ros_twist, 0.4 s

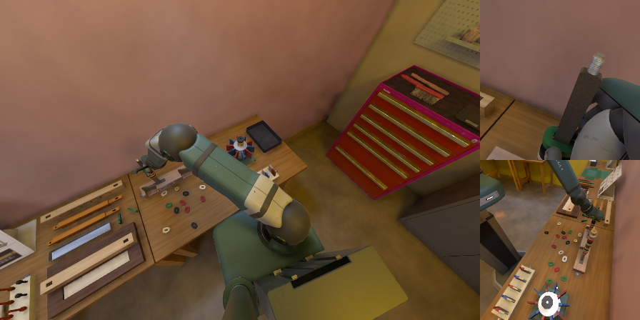R 575 476 192, -8 42 -90, 98 18 0, 14, tips 17 26 106, 18 65 107, 6 44 68. Base. Camera 6 150 978, 50 -18 -84, -33 -94 0

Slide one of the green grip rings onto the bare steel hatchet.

twist: {linear: {x: 0.000, y: 0.000, z: -0.036}, angular: {x: 0.00, y: 0.00, z: 0.00}}
gripper: {position: 0.011}
thumb: {thumb_x: 0.000, thumb_y: 0.000, thumb_z: 0.000}
index: {index_x: 0.000, index_y: 0.000, index_z: 0.000}
middle: {middle_x: 0.000, middle_y: 0.000, middle_z: 0.000}
cmd_vel: {linear: {x: 0.000, y: 0.000}, angular: {z: 0.000}}
